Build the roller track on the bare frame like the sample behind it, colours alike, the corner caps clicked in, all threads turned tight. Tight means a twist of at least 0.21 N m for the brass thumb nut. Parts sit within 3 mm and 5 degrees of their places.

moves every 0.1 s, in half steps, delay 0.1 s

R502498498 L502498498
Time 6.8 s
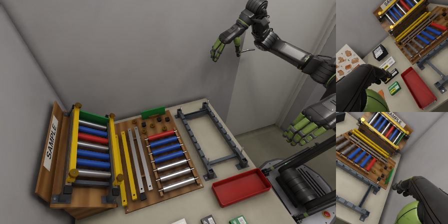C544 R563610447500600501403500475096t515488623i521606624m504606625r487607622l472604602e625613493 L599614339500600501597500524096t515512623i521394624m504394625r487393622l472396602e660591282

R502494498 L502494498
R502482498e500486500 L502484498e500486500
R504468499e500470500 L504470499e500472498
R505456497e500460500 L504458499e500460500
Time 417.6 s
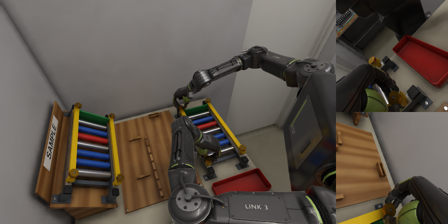C544 R509672432501600500415501553017t514532624i524564625m506564625r490540560l479539554e601615453 L533671354500600500400500502019t516470624i524436626m505438625r491460559l479460553e509610283

R499496498500592500500t505532486i497484494m500484493l500501498 L501496497501596502500t501473489i498517494m500511495
R500496500500580500500t504530487i498485494m500485493l500501498 L501496497499580503500t501474490i498516494l500499498
R500496500502558499500t504529488i498486495m499486494r500501499 L501496497498556501500t502473490r499499499
R500496500502528499500t504528489i498487495l500501499 L499496498500528500500t501479493i497513495m500509496
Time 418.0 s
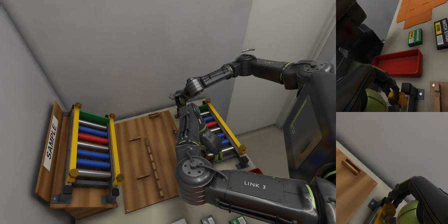C544 R509672432500600500458500591018t514531624i524563625m506564625r490541557l478540552e588621446 L533671354500600500419500558018t515470624i525437626m506438625r491459557l479459552e512609299

Rt504527489i497488496r499501499 Li497513496r499499499
R502496499r499501499 Lt502478492i497514495r500498499
Rt505527490m501487495r500502499 Lt502473490i497517494m500512495
R502496499499496498500t502515496i499493498m501493498r500501500 L501496497501496502500t501485495i498510497m500507497r500499500
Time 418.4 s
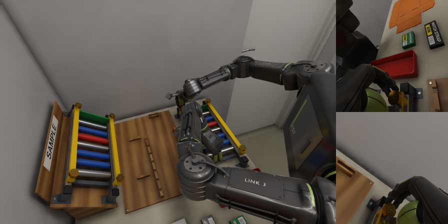C544 R509672432500600501470499595017t514531624i524563625m505564625r490542556l478541551e585622444 L533671354500600500427500568019t515470624i524436626m506437625r490458556l478459551e513609302

R502496499499490498500t500501500i500499500m500499500r500499500 L501496497501488502500t500499500i500501500m500501500r500501500e497494499
R502498499500470500500t499498500i500502500m499502500 L501496497500466500500t500502500i500498500m500498500
R502498499500436500500t499497500i500504500m499504500r500499500 L501496497500432500500t500504500i500496500m500496500r500501500
R502498499500412500500t499497499i500504499m500504499e565472535 L501498497500406500500e480510428
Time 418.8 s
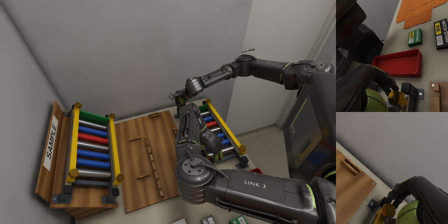C544 R509672432500600500459500591021t514528625i525565625m505565626r490542556l478541551e587622446 L533671354500600500419500558022t514472624i524435626m506436626r490458556l478459551e512608300

R504498498500406500500i500502500 L500498496500398500500
R503498497500406500500m500500499 L500498496503398501500e485504406
R503498497498406501500t500498500m500499500r500500503l500499501 L503500497502400499500r500501502l500501501
R501496497498410501500t501499500m501500500r500499503l501498505e532472514 L502500495502404499500m500499500r500501504l500501503e496490417
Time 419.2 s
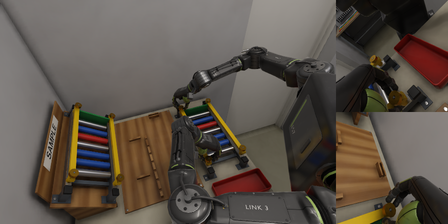C544 R509672432501600501411501546027t514526624i525568625m505568625r490541556l478541551e601616453 L533671354499600500401499488028t515475624i524432626m506433625r490458556l478459551e509610282

R500496500499420503500i499500500r500499507l500499504 L503498497502414499500l500502506
R500496500499428503500l500499503 L501498497502422499500r500500506
R500496500500432500500r500499503l500500502 L501498497500428500500e500468461
R500496500500438500500r500500502 L501498497500432500500r500500504l501500502e499448477
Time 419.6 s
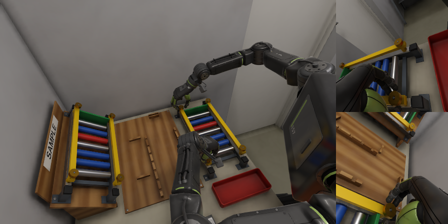C544 R509673432501600500402501479028t514525624i524568625m506568625r490540563l478540556e606612455 L533671354500600500434500425028t515475624i524432626m506432625r490460562l478461556e508607266

R499496498500442500500r500500502l501500502 L501498497500436500500l501500502
R501498497500440500500e482506493 L505500496500438500500r500500502e502496480
R503498497500438500500r500500502l500500502 L505500496500438500500l500500502e507544475
R500496496500446500500l500500502 L501498497502444499500
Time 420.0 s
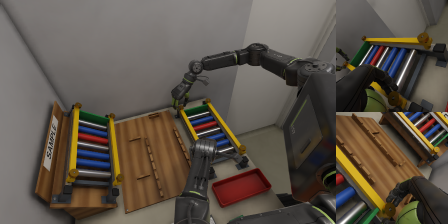C544 R509673433501600500421501438028t515525624i524568625m506568625r490540565l479539558e601612454 L533672354499600499476499403028t515475624i524432626m506432625r490460565l479461558e508599261

R500496496501470502500 L497498499502468499500
R501498497500490500500t500501500
hold
hold
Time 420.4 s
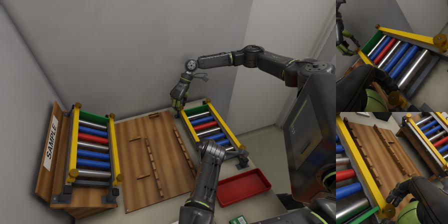C544 R509672433501600500435500424028t515525624i524568625m506568625r490540566l478539559e596614452 L533672353500600500496500400028t515475624i524432626m506432625r490460566l479461560e509606258

R503498497501510502500t500504500i500496500m500496500 L501496497501508502500t500496500i500507499m500505500
R503498497501520502500 L501496497501518502500
R503498497500534500500i500496500 L503498497500536500500i500506500e494458516
R501496497500548500500t501498500i500501500m500496500 L503500497498552501500t500501500i499501500m501500500
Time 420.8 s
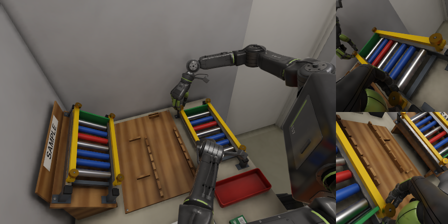C544 R509672433500600500430500429023t514528624i524566625m506566625r490540566l478539559e598613453 L533671354499600500490500401023t515473624i524435625m506435625r490460566l479461560e509605259

R501496497500554500500t501502500i500499500m501500500 L499498498498558501500t501495499i499503499m500502499r500500499l500500499e496490521
R501496497500560500500t502509498i499496499m500497499r500501498l501500499 L499498498500566500500t501489497i499506498m500505498r500500497l501500497e500538515
R503498497500566500500t502515496i499492498m500494497r500500497l501500497 L501498497502572499500t501485496i499508497m500507497
R503498497500570500500t501512497i499494498r500500497e512506502 L503498497502576499500t500485495i499509497m500507497r500500497l501499497
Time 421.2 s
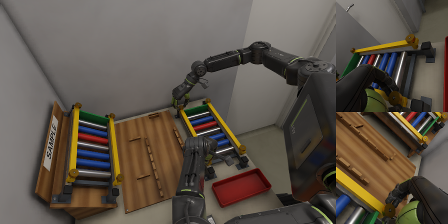C544 R509672432501600500408501462022t515528624i524565625m506566625r490540566l479539559e604611454 L533671354499600499449499414022t516472624i524436626m506436625r490460565l479461558e508602263

R501498497500574500500i499494498r500500497l501500497 L504498498500580500500t500486496r500500497l501500498
R501498497500576500500t502512497i499493498m500493498r500500497l500500498 L502496499500582500500l500500498
R501498497500580500500t502514496r500500497l500500498 L501496497500588500500t500486496r500500497l500500498
R501498497500588500500i499492498m500492497r500500497l500500498 L501496497500596500500l500500498e506500589
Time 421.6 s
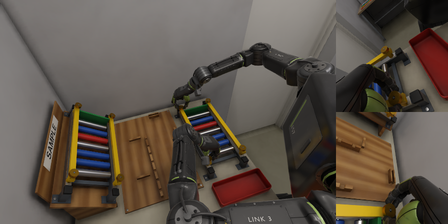C544 R509672432501600500403501523020t514530624i524564625m506565625r490540561l479540555e605612454 L533671354500600500406500465020t516471624i524436625m506436625r491460561l479461555e508609273

R501498497500594500500t503514496r500500497l500501498 L501496497500600500500r500500497l500499498
R501498497500596500500m499492497l500501498 L501496497498602501500
R501496497500592500500 L501496497499596503500e520490585
R501496497502578499500r500501498l500501498 L501496497501582502500t499486496r499499499l500499498
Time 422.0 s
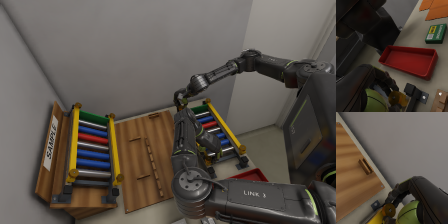C544 R509672432500600500440500580019t515530624i524564625m506565625r490540558l479541553e594618450 L533671354500600500408500539020t516471624i524436625m506436625r491460558l479460553e510610292

R501496497502556499500 L501496497500556500500
R501496497502528499500t502510498i498495499m500496499 L499496498500526500500
Rr499501499e489494496 Lr500499499
R501496497500500500500 L501496497501502502500
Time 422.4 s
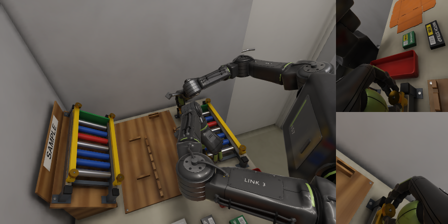C544 R509672432500600501470499596020t515529624i524564625m506565625r490541557l478541551e584622445 L533671354500600500426500567020t516471624i524436625m506436625r490459557l478459551e513608302

Ri499494498m500495498r499502499
Lt498486496r500498499
hold
R501498497500498500500t501508498i499496499m500496499
R501498497500492500500t500503499i500498499m500499499
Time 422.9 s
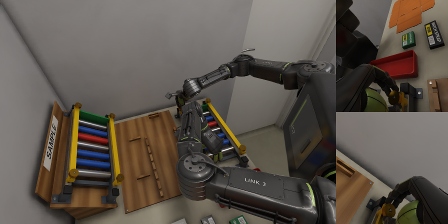C544 R509672432500600500470500595020t515529624i524564625m506565625r490543556l478541551e584620445 L533671354500600500426500568020t516471624i524436625m506436625r490457556l478459551e513608302

R502498499500482500500t500499500i500501500m500501500
R502498499500452500500t500497500i500503500m500503500
R502498499500420500500i500503500m500503500
R504498498500404500500m500502500
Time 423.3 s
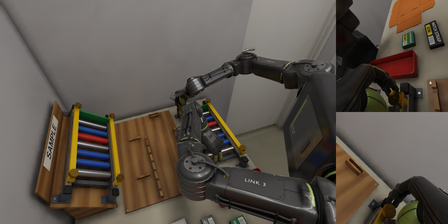C544 R509672432500600500446500584025t515527624i524566625m506567625r490543556l478541551e588619447 L533671354500600500426500568020t516471624i524436625m506436625r490457556l478459551e513608302

R504498498500402500500e567470530
R503498497500406500500t500499500i500501500r500499502l500499502
R501496497500412500500r500498504l500499503 L499496498500500500500
R501496497498420501500r500499503e522474510
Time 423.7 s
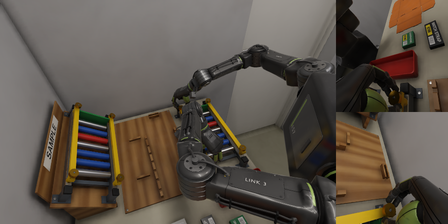C544 R509673432502600501404501528027t515526624i524568625m506568625r490542557l478541552e602614453 L533671354500600500426500568020t516471624i524436625m506436625r490457556l478459551e513608302

R502496499499426503500r500499506l501499506
R500496500499430503500m501500500
R500496500500432500500r500500504 Lt497487496
R499496498501430502500r500500502
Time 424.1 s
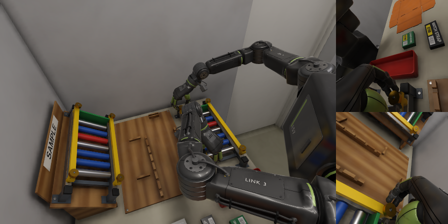C544 R509673433501600500404501473028t515525624i524568625m506568625r490540563l479540558e605610455 L533671354500600500426500567020t516471624i524436625m506436625r490457556l478459551e513608302

R501498497500428500500r500500502l500500501
R501498497500432500500
R502496495500436500500
R502496495500456500500
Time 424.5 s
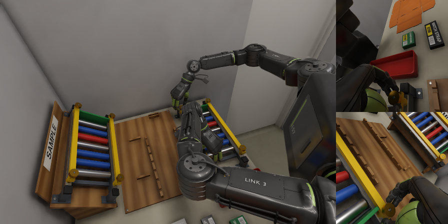C544 R509672433501600500429501429028t515525624i524568625m507568625r490540566l478540559e599613453 L533671354500600500426500567020t515470624i524436625m506436625r490457556l478459551e513608302

R501496497501482502500
hold
R504498498500500500500 L502496499
hold
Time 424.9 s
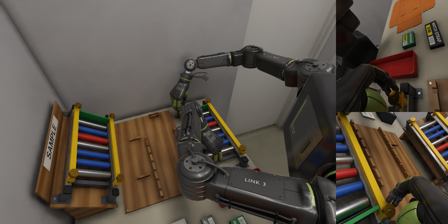C544 R509672433500600500440500420028t515525624i524568625m507568625r490540566l478540559e595614451 L533671354500600500426500567020t515471624i524436625m506436625r490457556l478459551e513608302

Rt500503500i500497500m500497500
R501498497500506500500t500505500i500495500m500495500
R501498497500516500500
R501498497502538499500t500499500m500498500
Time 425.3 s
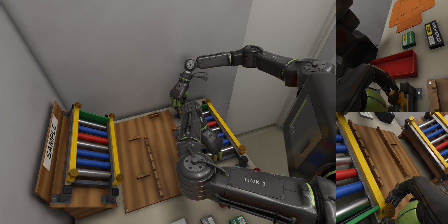C544 R509672432500600500437500422023t515528624i524565625m507565625r490540566l478540559e595614451 L533671354500600500426500567020t515470624i524436625m506436625r490457556l478459551e513608302

R503498497502564499500t501505499i499498499m499498499e537482514
R504498498500574500500t502513497i499495499m499496498r500500497l501500498
R503496497498572501500t503519495i499493498m499493497
R501496497500570500500t502515496m500493497r500500497l501500497
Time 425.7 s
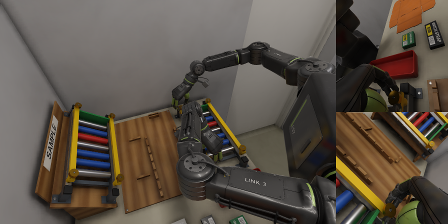C544 R509673432501600500409501458021t515529624i524565625m506565625r490540564l479540558e603611454 L533671354500600500426500567020t515471624i524436625m506436625r490457556l478459551e513608302

R501498497500570500500t502511497i499494498m500493498r500500497
R501496497500572500500l501500498
R501496497500574500500r500500497l500500498
R499496498501584502500m500492497l500500498
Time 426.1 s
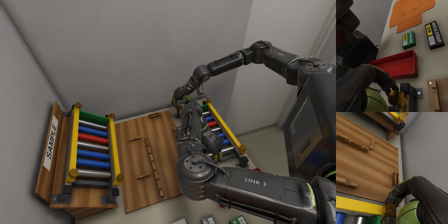C544 R509672432502600500400502510020t515530624i524564625m506566626r490540561l479540556e605610455 L533671354500600500426500567020t515470624i524436625m506436625r490457556l478459551e513608302

R499496498501594502500r500501497l500500498
R500496500500598500500r500501497l500501498
R500496500500600500500l500501498
R502496499502590499500t503513497r500501498
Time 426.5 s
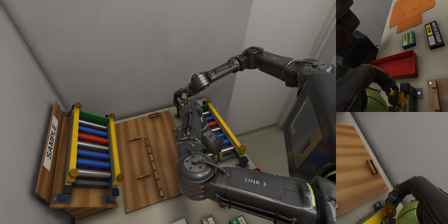C544 R509672432500600499430501571020t514529624i524563625m507565625r490541558l478540553e597615452 L533671354500600500426500567020t515470624i524436625m506436625r490457556l478459551e513608302

R504496498502574499500t504515496i499494499m499491497l500501499e438514468
R504496498502548499500t504516495m499490496r500501499l500501499
R504496498502520499500t505516495i499494498m499489496r500502499
hold
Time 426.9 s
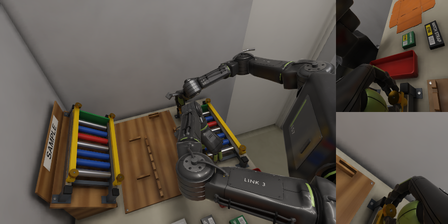C544 R508672432500600500469500595019t512530624i524562625m507566626r490542556l478542551e584619446 L533671354500600500426500567020t515470624i524436625m506436625r490457556l478459551e513608302

Rt506516495
Rt506514496m499490496 Lt498488497i498508498
R504496498499494498500t502506498i499498499m500495498 L501496497500494500500t499495499i499503499m500503499
R504498498499486498500t500499500i500501500m500501500 L501496497500486500500t500501500i500499500m500499500
R502498499500458500500t500497500i500502500m500503500 L501498497501458502500t500503500i500498500m500497500e490500472
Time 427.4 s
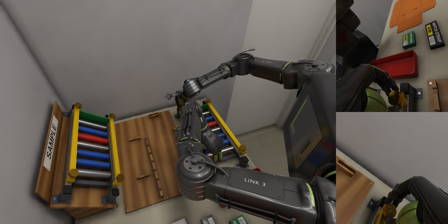C544 R508672432500600500469500595019t513530624i524562625m506566626r490543556l478542551e584619445 L533671354500600500426500567020t515471624i524436625m506436625r490457556l478459551e513608302

R504498498500422500500t500497500i500503500m500504500 L501498497501422502500i500498500
R504498498500402500500m500502500 L501498497502404499500e480508419
R504496498500394500500i500502500m500501500 L500498496502398499500t500500499
R501496497498400501500r500498502l500499501 L500498496500404500500t501500500i500499500r500501502l500501501
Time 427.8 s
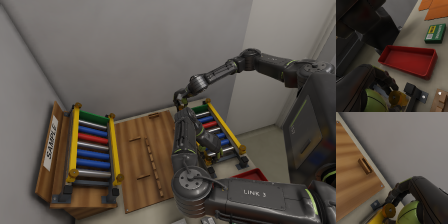C544 R509673433501600500427501568026t513526624i524566625m506569626r490543556l478542551e595616451 L533671354499600500402499521026t515473624i524433625m506433625r490457556l478459551e510609290

R502498495498412501500i500501500e539470516 L502498495502414499500t500501500r500504504l500502505e492498423
R501496497499418503500t500499500r500498502l501499502 L503500497502422499500t500501501
R500494500499424503500t501499500r500499504l501499504 L501500497502426499500m500499500r500501506
R502496499499428503500m500499499l501499503 L501498497502430499500i499500500l501500502e500482445
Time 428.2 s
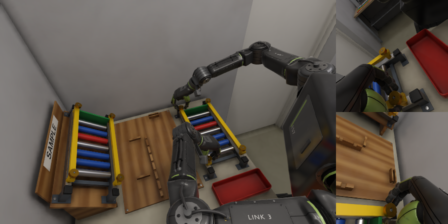C544 R509673432502600500401502514027t513526624i524567625m506569626r490541557l478541552e604610455 L533671354499600500407499462027t515474624i524432625m506432625r490459559l478460554e508609273

R502496499499432503500t502500500i499501500 L501498497500432500500l501500502
R500496500501434502500m500499500r500500502l500500502 L501498497500434500500r500500502e499458468
R499496498501436502500r500500502 L501498497500436500500r500500502l500500502
R500496496498436501500 L502498495500438500500r500500502
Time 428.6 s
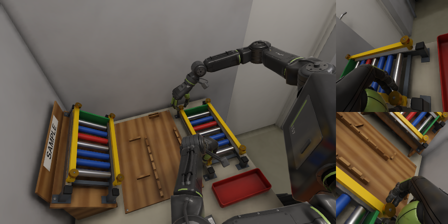C544 R509673433501600500410501456028t515525624i524568625m506568625r490541561l478540556e603610454 L533671354499600500444499417028t515474624i524432625m506432625r490459564l479461557e508603264

R500498496500436500500r500500502l500500502e457532482 L505498496502438499500l500500502e507520477
R501496497500438500500r500500502 L504498498502438499500
R503498497500458500500 L499498498502456499500
R501496497501482502500r500500502l501500501 L499496498501482502500
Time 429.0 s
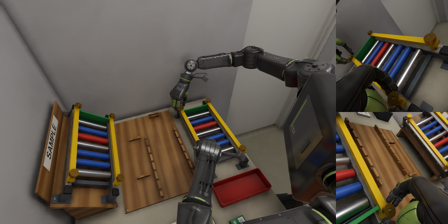C544 R509673433501600500440500420028t515525624i524568625m506568625r490541564l478540558e595615451 L533672353500600500488500401028t515474624i523432625m506432625r490459566l478461559e509604259

L502498499
L502498499500500500500
hold
hold
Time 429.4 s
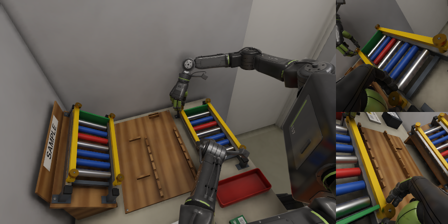C544 R509672433500600500447500415028t515525624i524568625m506568625r490541566l479540559e593616450 L533671354499600500496500400028t515474624i523432625m506432625r490459566l478461559e509605259

L501500497
hold
hold
Ri500501501m500498500 Lt500499500i500501500m500501500
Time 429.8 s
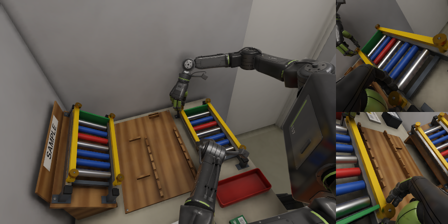C544 R509672432500600500447500415028t515525624i524568625m506568625r490541566l479540559e593616450 L533671353500600500496500400028t515474624i523432625m506432625r490459566l478461559e509605258

Rt500510501i500490501m500495500 Lt500495500i500505500m500510500
Rt500510500m500495499
Rt500501500i500493500m500494500 Lt500501500i500505500m500505500
Rt500504498i499495498m500499499 Lt500498499i500501499m500502499
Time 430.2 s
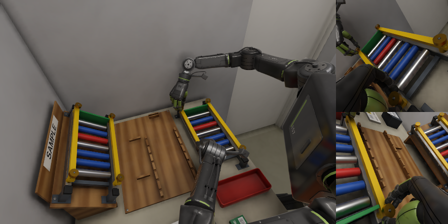C544 R509672432500600500447500415021t515528625i524564627m506564626r490541566l479540559e593616450 L533671354500600500496500400023t515474625i524436626m506437626r490459566l478461559e509605258

Rt502517495i498489496m500494497r500500499l500500499 Lt501486496i499506498m500507497r500500499l500500499
Rt503529490i497485494m499490495r500500497l500500497 Lt502474491i498511496m499512494r500500497l501500497
Rt504534486i497481493m499486494 Lt503467488i498515495m499516493
Rr500500497 Lt503469488m499516493r500500497l501499497
R504498498500512500500t504532487r499500497l501501498 L500498496500512500500t503473491i498512496m500514494r500500497l501499498
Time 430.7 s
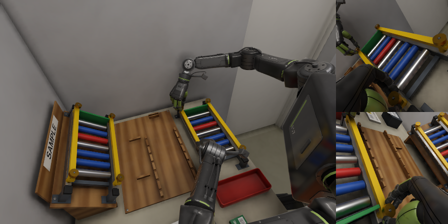C544 R509672433500600500447500415018t514530624i524564626m506563625r491541563l479540557e593616450 L533672353500600500496500400020t515471624i523437625m506438625r490460563l479461557e509605258

R506498499500530500500l501501498 L499498494500530500500t502478493i498510497m500511495l500500498
R506498499502542499500r500500497l500501498 L501500493500542500500t502477493m500512495r500500497l500500498
R506498499502546499500 L502500495500546500500t502475491i498514495m499514494l500500498e497488514
R506498498500546500500t509531488i496481493r500501497l500500498 L502500495498546501500t501473489i498517494m499515493r500499497l500499498
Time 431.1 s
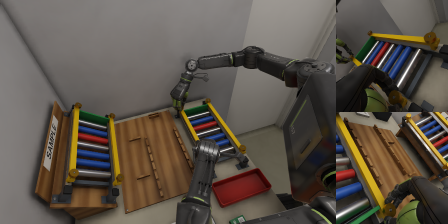C544 R509672433501600500432500427017t511531624i525563626m506564625r490541560l479541554e598615452 L532671353500600500477500403019t516470624i523435626m506438625r490460560l479460554e508601259

R504498498500546500500 L502498495500546500500t500473489i498519494m499515493l500499498
R504498498502546499500t513530487m499484493r500501498l500501498 L502498495499546498500r499499498
R504498498502548499500 L502498495499546498500t499473489i498519493r499499498l500499499
R504498498500548500500t515530488r500501499 L502498495500546500500
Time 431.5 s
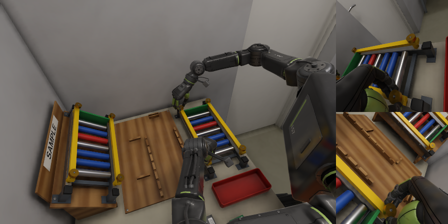C544 R509673432501600500411501454016t508532624i525562626m506565625r490541557l478541552e604613454 L532671353500600500446500416017t518469624i524434626m505439625r490459557l479459552e508603262

R504498498500548500500 L502498495500546500500
R504498498502546499500t516530488i496481493r499501499l500500499 L502498495498548501500
R505498496502546499500 L502498495498548501500t498474489r500499499
R505498496502548499500t517531487m500483493e493498499 L502498495500546500500e499506538
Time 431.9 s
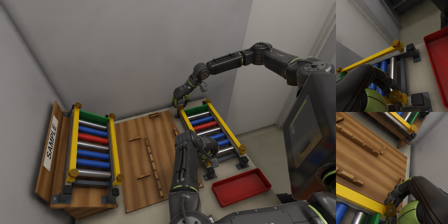C544 R509673432500600500402500483016t508532624i525562626m506565625r490542556l478542552e606612455 L532671354500600500424500435017t517469624i524434626m505439625r490458556l478458551e508608268

R505498496502548499500 L501498493500546500500
R505498496502548499500t519531487i494481492m499482492r500501500 L499498494498548501500
R504498494499548498500 L499498494498548501500
R503498497499538498500t521530487 L501498493501548502500t496475490i497521493
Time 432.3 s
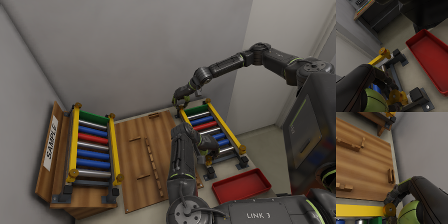C544 R509672432500600500402500520016t507533623i526561626m507566626r490543556l478542551e605613454 L532671354500600500405500468017t518468624i524434626m505440625r490457556l478458551e508609276

L501498493501548502500e504496544
R503496492502506499500t522530487m500486494 L499498494498536501500m501511494
L499498494498518501500
L499498492t494474489i498522492m501510495
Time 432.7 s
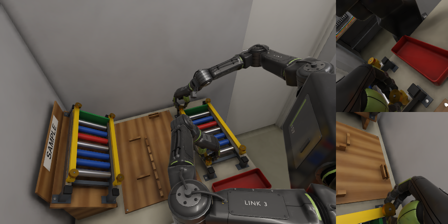C544 R509673433500600500407500536014t508533623i526563626m505562625r490543556l478542551e603614454 L532671355500600500400500499017t519468624i523433626m505441624r490457556l478458551e509609284

hold
Lt493474489
R503498492499510498500t521528488m501487494 L498498490498510501500
R503498492499522498500 L498498490498522501500
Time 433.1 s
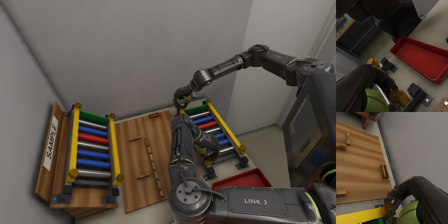C544 R509673433500600500407500536014t508533623i526563626m505562625r490543556l478542551e603614454 L533671355500600501400500500017t519468624i523433626m506441625r490457556l478458551e509609285

R501498493500530500500 L498498490499530503500t492475489
R502498490500532500500 L498498490499534503500
R502496490501526497500 L498498490498526501500
hold
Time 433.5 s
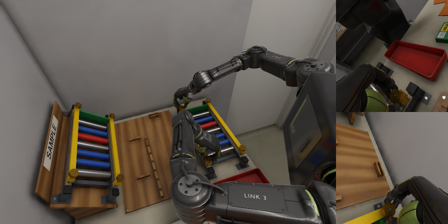C544 R509672433500600500414500552015t507533623i526563626m507563625r490543556l478542551e600615453 L533671355500600500402500518017t518469624i523433626m506441625r490457556l478458551e510609290

hold
R502498495t513530486i494477490m499484492 L495498489499504503500
Lt505483494m500507496
R502498495500514500500 Lt505499501i499509498m500502499
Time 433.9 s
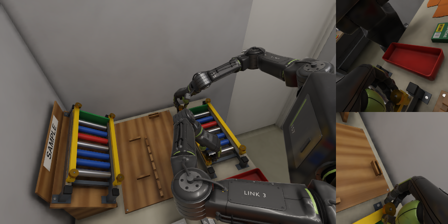C544 R509672432500600500417500556017t517532624i525563626m506565625r490543556l478542551e599616452 L534672355501600500403501523001t504456618i523436625m506445623r490457556l478458551e510610291

R503498497500532500500t511531486i496478491 Lt503509503i500498500m500498501
R506498498501540497500t498520491m500482492 Lt503511503i500496500m500496501
R510496493501542497500t489504499i499485495m500487495e468506488 Lt503512503i500495500m500495500
R512496488501532497500 Lt502508502m500497500
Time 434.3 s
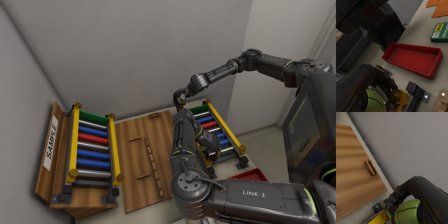C544 R508673433500600500428500570000t529555615i521559625m505560623r490543556l478542551e595618450 L533671355501600500403500523011t505461620i523431626m506441625r490457556l478458551e510609291

R513496490501516497500t491505498i500485495m501488495
Rt491506498i499484494 Lt500502500m501499500
Rt490504499i499485495m500488495
Rt489500501i499487496m499489496
